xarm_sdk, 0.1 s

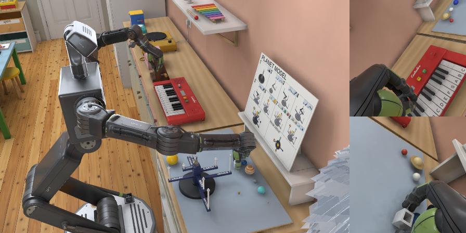R 610 -310 814, 0 0 -100, 29 96 0, 38, tips 15 20 124, 23 73 126, 6 74 126, -10 40 66, -21 39 59. L 390 312 1015, 0 0 -100, -91 42 0, 0, tips 15 -43 124, 24 -51 125, 5 -51 125, -10 -41 61, -22 -40 55. Base. Camera 134 -1364 1802, 17 82 -54, 97 -23 -5
right.set_servo_cartesian([610.0, -310.2, 813.9, 179.7, 0.2, 163.2])
right.set_gripper_position(337)
right.move_thumb(15.2, 20.4, 124.5)
right.move_index(23.5, 73.1, 125.6)
right.move_middle(6.4, 73.9, 125.5)
right.move_ring(-9.6, 40.0, 66.2)
right.move_little(-21.3, 39.2, 59.4)
left.set_servo_cartesian([390.3, 312.5, 1014.6, 180.0, 0.1, -114.8])
left.set_gripper_position(0)
left.move_thumb(14.9, -42.6, 123.8)
left.move_index(23.5, -51.0, 125.3)
left.move_middle(5.5, -50.6, 124.7)
left.move_ring(-9.7, -41.3, 60.6)
left.move_little(-21.6, -40.3, 55.1)
base.move(0.0, 0.0, 0.0)

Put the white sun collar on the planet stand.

right.set_servo_cartesian([610.0, -310.9, 813.8, 179.8, 0.1, 163.7])
right.set_gripper_position(283)
right.move_thumb(15.2, 25.4, 124.5)
right.move_index(23.5, 67.1, 125.6)
right.move_middle(6.5, 67.9, 125.5)
right.move_little(-21.1, 39.3, 59.5)
left.set_servo_cartesian([390.3, 312.5, 1014.5, 180.0, 0.1, -114.8])
left.set_gripper_position(2)
left.move_thumb(15.1, -45.2, 123.0)
left.move_index(23.6, -48.6, 124.9)
left.move_middle(6.3, -48.5, 124.1)
left.move_little(-20.7, -40.1, 54.4)
